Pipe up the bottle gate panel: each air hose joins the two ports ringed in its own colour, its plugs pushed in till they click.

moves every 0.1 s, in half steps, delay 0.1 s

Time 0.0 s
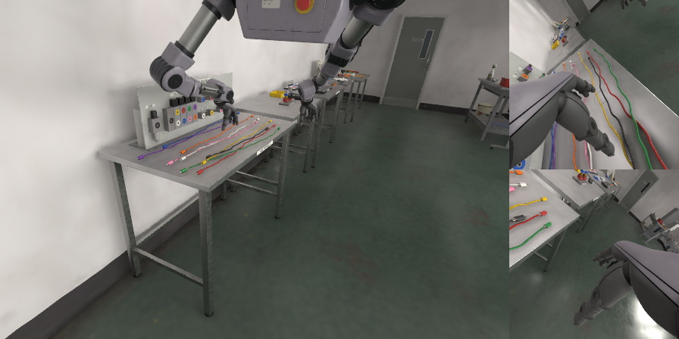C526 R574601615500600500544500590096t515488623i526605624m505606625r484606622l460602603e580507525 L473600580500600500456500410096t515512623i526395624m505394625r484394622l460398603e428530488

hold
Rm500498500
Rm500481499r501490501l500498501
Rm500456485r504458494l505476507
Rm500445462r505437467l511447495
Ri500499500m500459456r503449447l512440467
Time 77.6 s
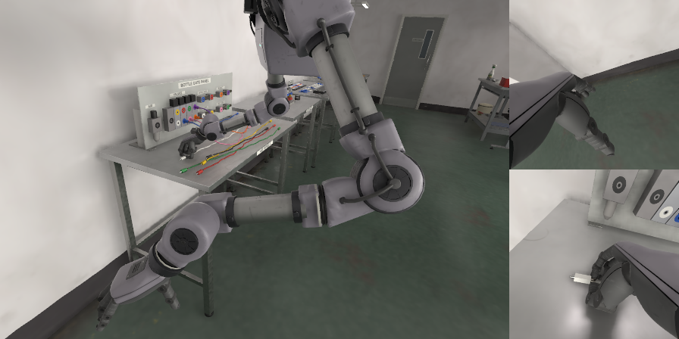C526 R423635546480594471425504566000t516534608i522555610m505543575r489540566l473537560e526558530 L452618339500600500600500506096t515512623i526395624m505394625r484394622l460398603e554548346

Rt500506498i499493496m500500497r500501498l500500498
Rt501511495i499489493r500500497
Rt501512495i499489493m500500497r500500497l500500497
Ri499489493m500500497r500500497
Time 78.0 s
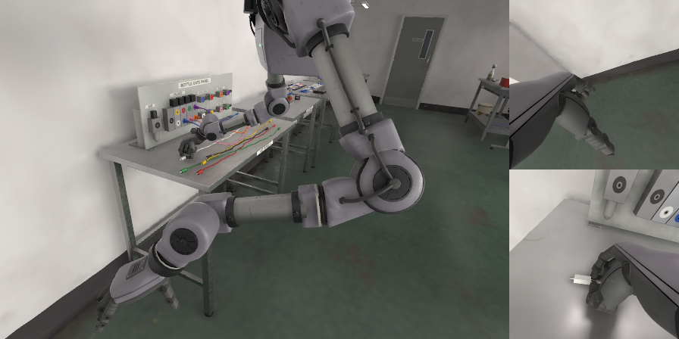C526 R423635546480594471425504566000t516534607i521552609m505543572r489540565l473538558e526558530 L452618339500600500600500506096t515512623i526395624m505394625r484394622l460398603e554548346

R503500501500502500500m500500497r500500497l500500498
R503486501498512501500t502511496m500500497r500500497l500500498
R503470503499524503500t502509497i499490494m500500497r500500497l500500498
R504464505501540502500t502506498i500493496m500500497r500501497l500500498
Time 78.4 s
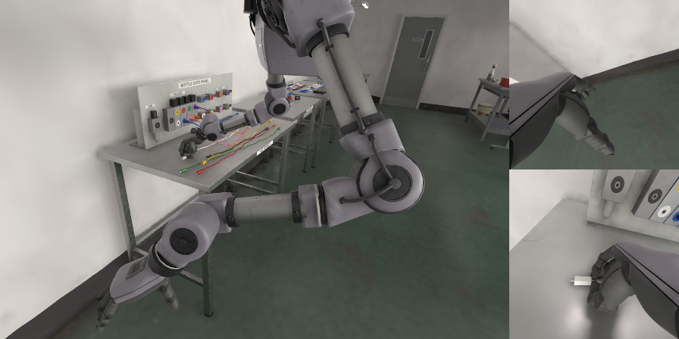C526 R423634546479593471427505568000t515535607i521552610m505543569r489540561l473538556e526558530 L452618339500600500600500506096t515512623i526395624m505394625r484394622l460398603e554548346

R506466504499554503500m500500497r500501497l500501498
R503468503500560504500t502507498m500500497l500501498
R504470505500562504500t502508497i499491495r500501498l500501498
R503474507500562504500t502510496i499490494m500501498
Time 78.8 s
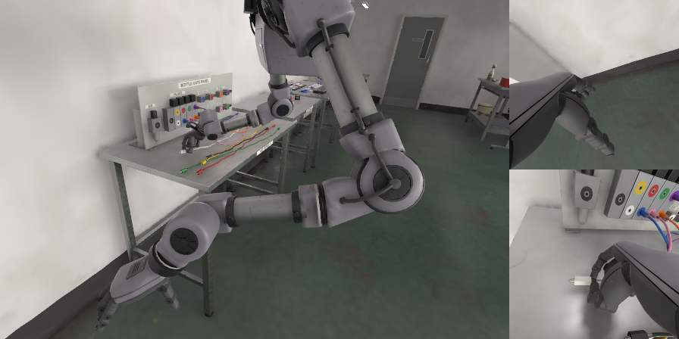C526 R424626548468593481456504590000t515535608i521552610m505543565r488541557l473538553e529559526 L452618339500600500600500506096t515512623i526395624m505394625r484394622l460398603e554548346

R504476509499562503500t502511496i499489493r500501499l500501499
R504478509499562503500t503512495i499488492m500501499
R503478512499562503500r500501500l500501499
R503480514499562503500
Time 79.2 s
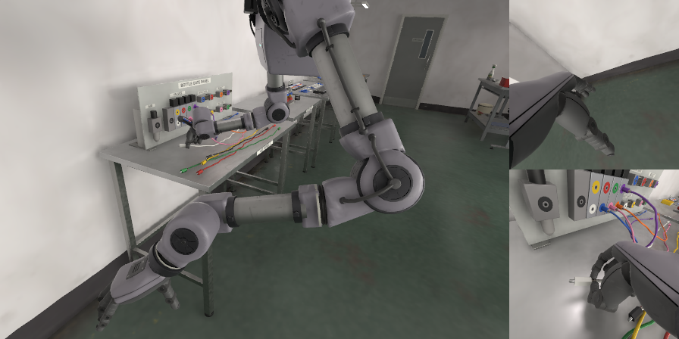C526 R425621550460592497501504600000t514536608i521552610m505544563r488542556l472539551e524563518 L452618339500600500600500506096t515512623i526395624m505394625r484394622l460398603e554548346

R502482516499562503500
R501484519499562503500
R499484524499560503500
R500482537499558503500
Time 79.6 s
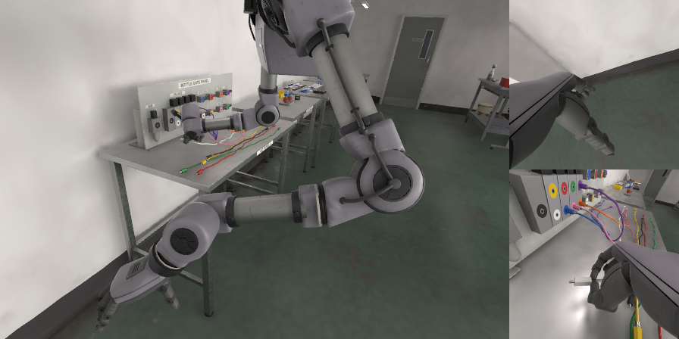C526 R425616555460591515545505589000t514536608i521552610m505545563r488543556l472540551e513565514 L452618338500600500600500506096t515512623i526395624m505394625r484394622l460398603e554548346

R501484549499550503500
R501486577500532500500t503511495i499489493
R498490602t502510496i499490494
R493494617t502506498i499493496l500501500
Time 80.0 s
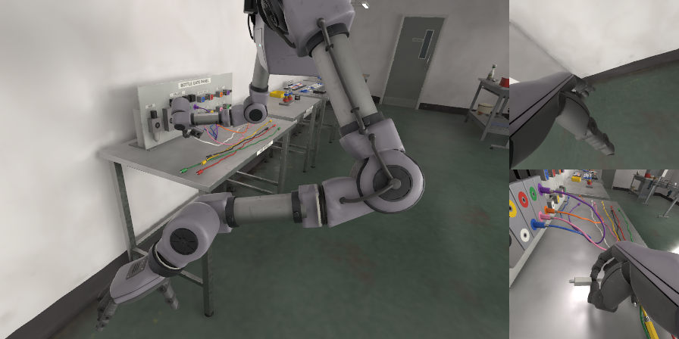C526 R425613566466590528573507568000t514536608i521552610m505545563r488543556l472540551e503563521 L451618338500600500600500506096t515512623i526395624m505394625r484394622l460398603e554548346

R487500613t502507497i499492495
R479504597t503509496i499490494
R475506577t503510495i499489493
R475506551t503511495i499488492
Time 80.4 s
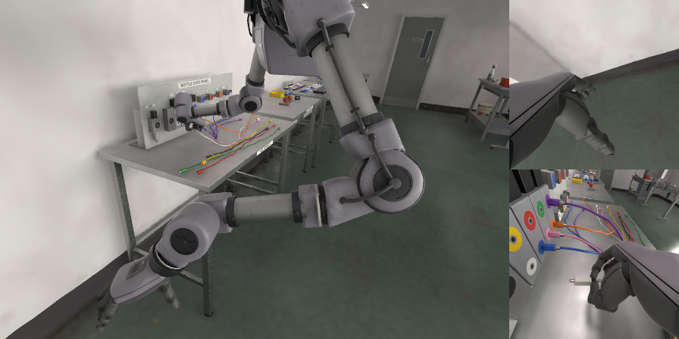C526 R423613590467590528574507567000t514536608i521552611m505545563r488543556l472541551e497556536 L452618339500600500600500506096t515512623i526395624m505394625r484394622l460398603e554548346

R481504527t503513494i499487491
R489502511
Rt503511495i499489492
Rt502507497i499492495
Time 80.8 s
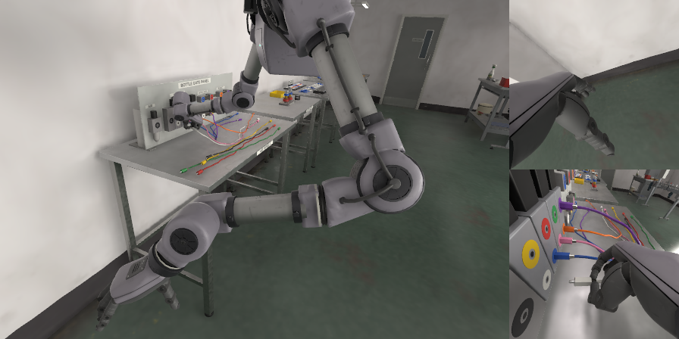C526 R419614598467590528574507567000t514536608i521552610m505545563r488543556l472541551e491554537 L452618339500600500600500506096t515512623i526395624m505394625r484394622l460398603e554548346

Rt502506498i499493496
hold
R494500502
R486500508t502505498i499494496m500500501r500500501l500499501
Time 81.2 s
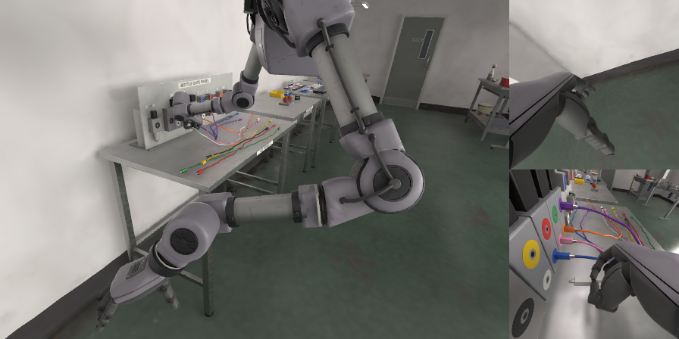C526 R419614598466590528573506568000t514536609i521552611m505545563r488543556l472541551e491554537 L452618339500600500600500506096t515512623i526395624m505394625r484394622l460398603e554548346

R476498514
R471498518
R474496515m500500502r500499501l500499501
R478498511
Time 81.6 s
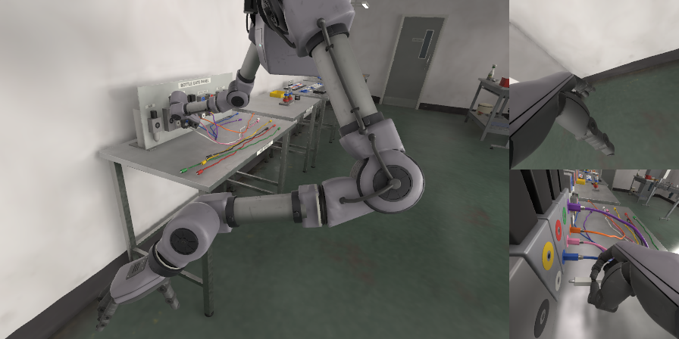C526 R414614600466590528573507568000t514535609i521552611m505545564r488543557l472540552e484552537 L452618339500600500600500506096t515512623i526395624m505394625r484394622l460398603e554548346

R487500505
R490498502
R493492499
R492488497r500500501l500500501
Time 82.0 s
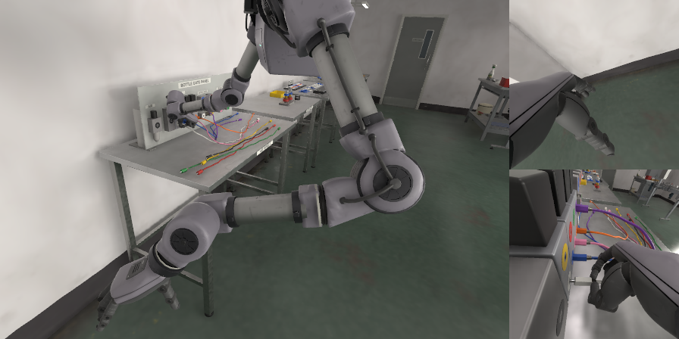C526 R411613602467590528573506568000t514535609i521552611m505545565r488542558l473539552e480551536 L452618338500600500600500506096t515512623i526395624m505394625r484394622l460398603e554548346

R492486497t503506498m500499501
R492486497t503507497i500492495
Rm500500501
Rt502508497i499491494
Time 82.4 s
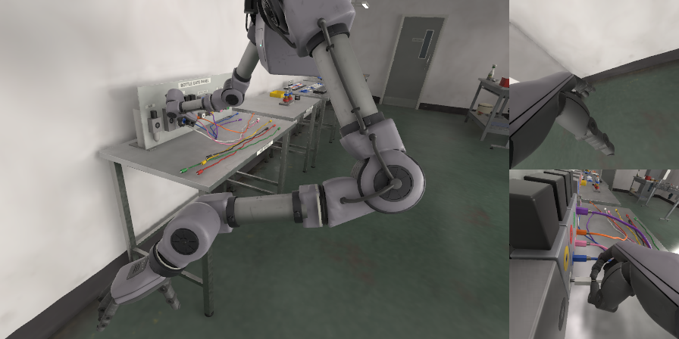C526 R411611601467590528574506567000t514536609i521553611m505544566r488542558l473539553e480551536 L452618338500600500600500506096t515512623i526395624m505394625r484394622l460398603e554548346

Ri499490493
Rt503509496i499489493m500500499
Rt503510496
R492496501
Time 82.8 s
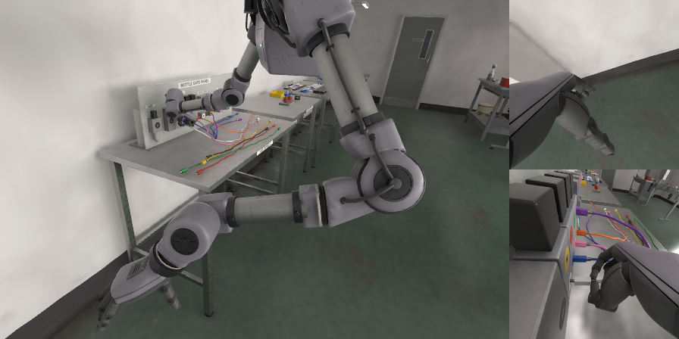C526 R411611601467590528574506567000t514536609i521553611m505544566r488542558l473539553e480551536 L452618338500600500600500506096t515512623i526395624m505394625r484394622l460398603e554548346

R488494503t503511495i499487492m500500499r500500499l500501499
R483492505
R476492505t504512494i499486490m500501498r500500498
R474490506
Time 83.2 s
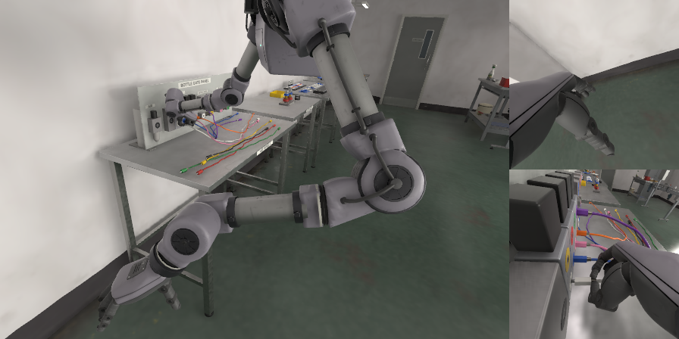C526 R410611601467590528574506567000t513537608i521553611m505544565r488542558l472540553e479551536 L452618338500600500600500506096t515512623i526395624m505394625r484394622l460398603e554548346

R470488506
R466486507t504511494i499485490m500500499r500501499l500500499
R464486506
R460486508
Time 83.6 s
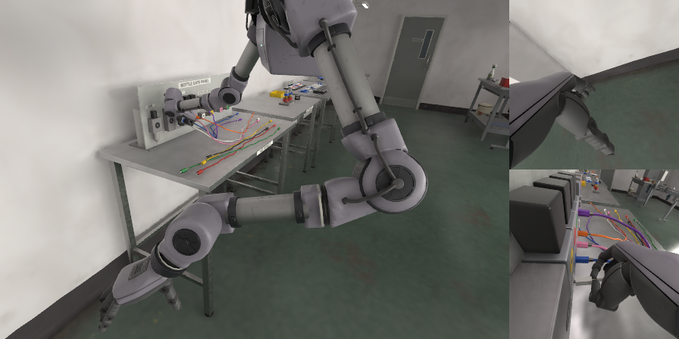C526 R410611602468591528574505567000t513539608i522555611m505545563r488542556l472540552e476550535 L453618338500600500600500506096t515512623i526395624m505394625r484394622l460398603e554548346

R460486508
R467488505
R480490504
R492494501
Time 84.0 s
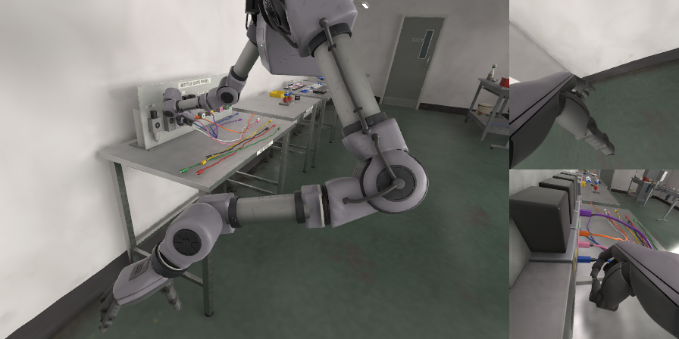C526 R409611602468591528575505566000t513539607i522555611m505545563r488543556l472540551e475549535 L453618338500600500600500506096t515512623i526395624m505394625r484394622l460398603e554548346

R502498499
R509502496
R509504496
hold
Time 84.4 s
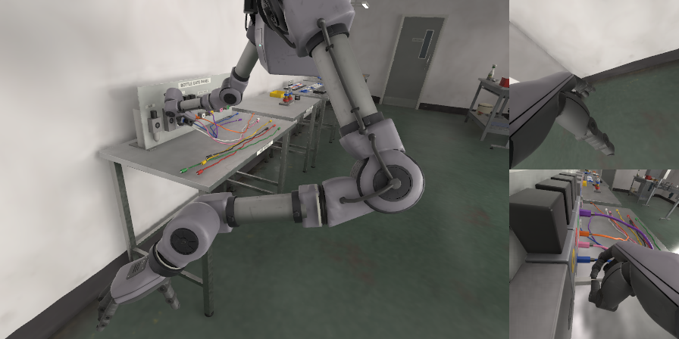C526 R409611602466590528573507568000t513538608i521554611m505545563r488543556l472540551e479551536 L452618339500600500600500506096t515512623i526395624m505394625r484394622l460398603e554548346

hold
hold
R506502498t503510495i499488491m500500501r500500501
R504502499t503503497i500497495m500499505r500498504l500499503
Rt502494501i501508498m500498508r500500506l501497506
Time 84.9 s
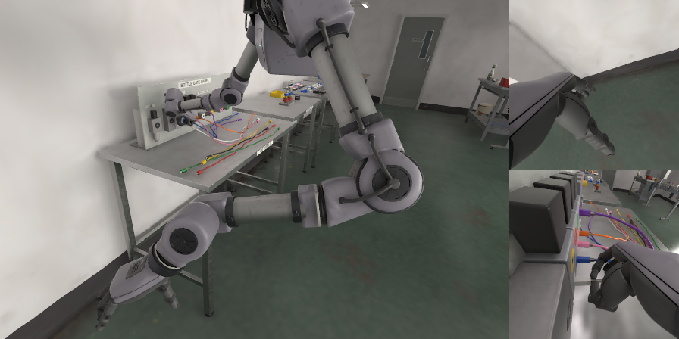C526 R409611602466590528573507568000t514537608i521553611m505545563r488543556l472540551e479551536 L451618339500600500600500506096t515512623i526395624m505394625r484394622l460398603e554548346

R504498499t501492502i501511499m500500506r500498508l500499505
R509486494t501491501i501512500m500500506r500498507l500499505
R514472488t500495499i500506500m500500504
R524466473500494500500t500499499i500501500
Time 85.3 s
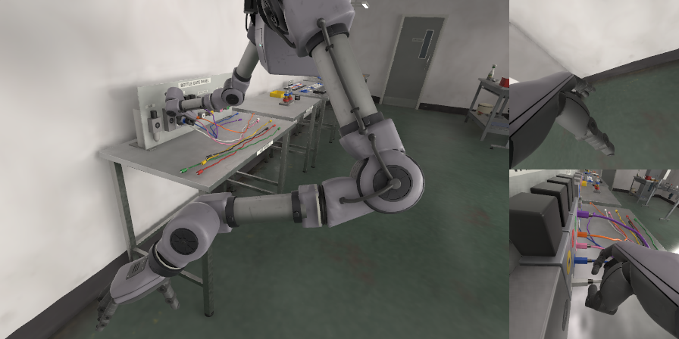C526 R411609601466590528573506568011t515528609i522565609m505544572r489540565l473538558e481551537 L452618339500600500600500506096t515512623i526395624m505394625r484394622l460398603e554548346

R530466458500486500500
R537476431499472498500
R539488411499458496500
R539500404500452496500
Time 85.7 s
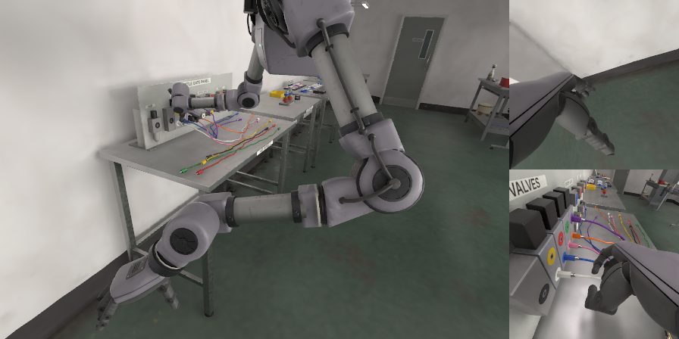C526 R417603589463590523563506578010t515528608i522564610m505543574r489540566l473537559e496554540 L452618339500600500600500506096t515512623i526395624m505394625r484394622l460398603e554548346

R533506407501448497500
R527508412499446498500
R523510413499446496500
R521512414500446496500
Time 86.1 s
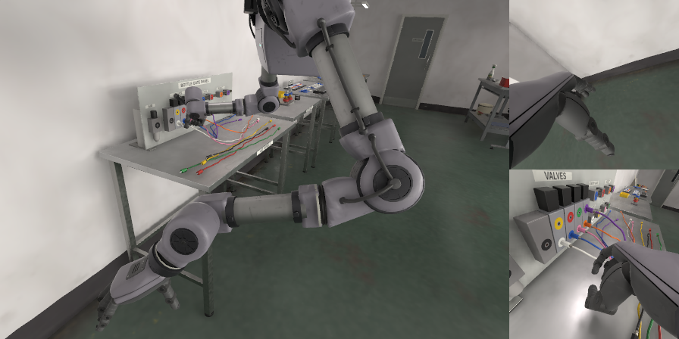C526 R424603569460591508529504596010t515528608i522564610m505543574r489540566l473537559e516557536 L452618339500600500600500506096t515512623i526395624m505394625r484394622l460398603e554548346

R518514417501446497500
R516516418499446498500
R515518419499446498500
R513522415499446498500
